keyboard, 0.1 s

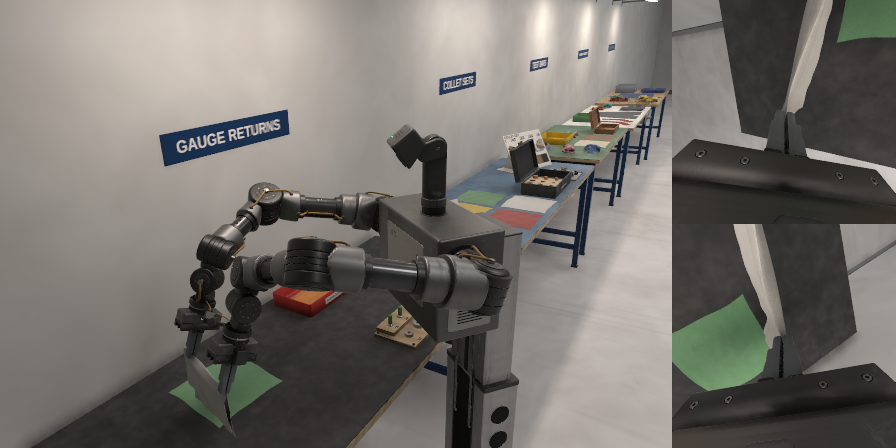R -432 759 1124, -29 93 -23, -71 -37 -60, 2. L -309 758 972, -29 93 -24, 72 38 58, 2. Base. Camera 985, -2 34 94, 100 5 0

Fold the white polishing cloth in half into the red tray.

B 0 0 -0.4
